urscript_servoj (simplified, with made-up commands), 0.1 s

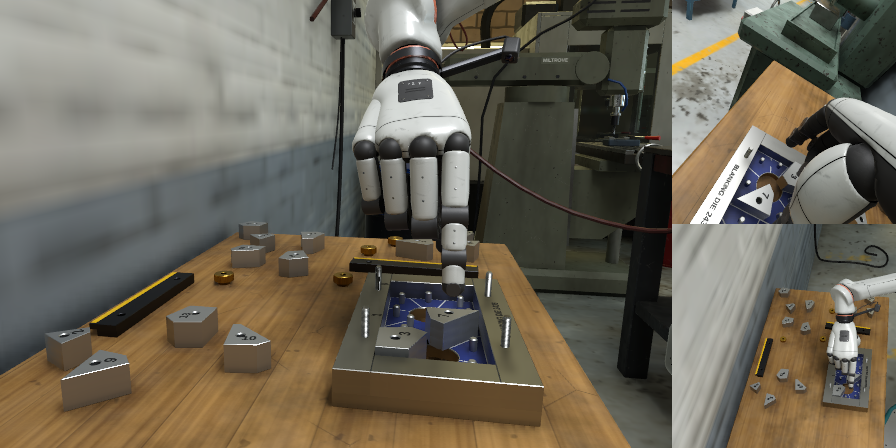R joints 5 10 106 11 92 -132, 492 99 108, -12 2 -99, 1 100 1, 94, tips 22 -12 176, 24 144 178, 9 63 113, -14 57 94, -30 56 84. Torso joints 455. Base. Camera 520 618 243, 16 -97 -20, -99 -16 1
servoj([0.0797, 0.1671, 1.8551, 0.1872, 1.6143, -2.3124])
rq_move(80)
set_thumb([0.022, -0.012, 0.176])
set_index([0.024, 0.144, 0.178])
set_middle([0.009, 0.063, 0.113])
set_ring([-0.014, 0.057, 0.094])
set_little([-0.030, 0.056, 0.084])
set_torso([0.455])
set_base([0.000, 0.000, 0.0000])

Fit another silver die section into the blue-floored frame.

rq_move(69)
set_thumb([0.021, -0.016, 0.175])
set_index([0.021, 0.149, 0.176])
set_middle([0.009, 0.062, 0.105])
